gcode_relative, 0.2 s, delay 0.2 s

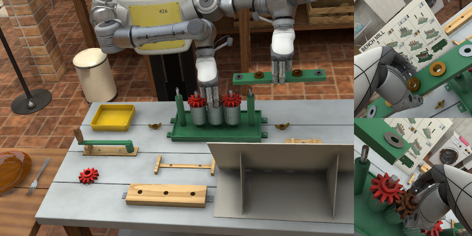R 584 259 139, 0 1 -100, 100 3 0, 49, tips 13 17 134, 25 83 135, 7 82 135, -11 43 68. L 598 475 232, -1 1 -100, -100 6 1, 42, tips 14 -21 134, 25 -79 136, 6 -79 135, -11 -47 60. Camera 1725 368 1006, -76 -17 -63, -10 99 -14

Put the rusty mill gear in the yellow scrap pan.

T1 G91 G1 X0.1 Y0.1 Z9.0 A0.0 B0.0 C0.0 S31.9
T1 M100 (ring) 0.0 1.0 -2.8
T2 G91 G1 X0.0 Y0.0 Z0.0 A0.0 B0.0 C0.0 S27.0
